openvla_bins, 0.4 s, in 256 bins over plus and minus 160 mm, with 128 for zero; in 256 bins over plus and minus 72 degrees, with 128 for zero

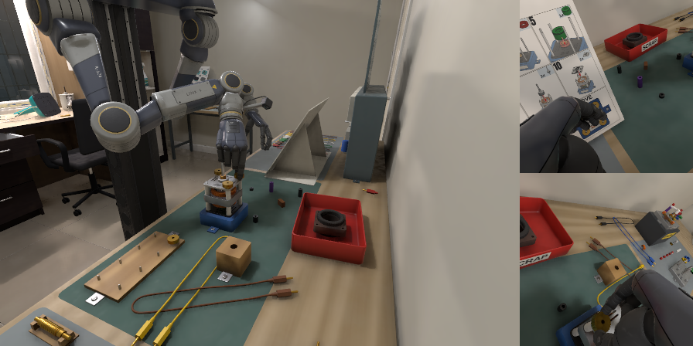R -55 0 692, -2 92 39, 15 38 -91, 9, tips 13 30 124, 16 64 125, 6 44 63, -10 41 57, -22 42 52. L -29 -117 1051, -25 97 2, -82 -23 52, 95, tips 15 8 124, 21 -101 126, 4 -102 125, -13 -102 121, -28 -100 105. Base. Camera 1202, 2 -92 -39

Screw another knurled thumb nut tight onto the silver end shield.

128 128 128 129 78 107 43 127 121 129 128 135 129 128 128 128 128 128 128 128 128 128 128 128 128 128 128 128 253 128 128 128 128 128 128 128 128 128 128 128 128 128 128 128 128 128 128
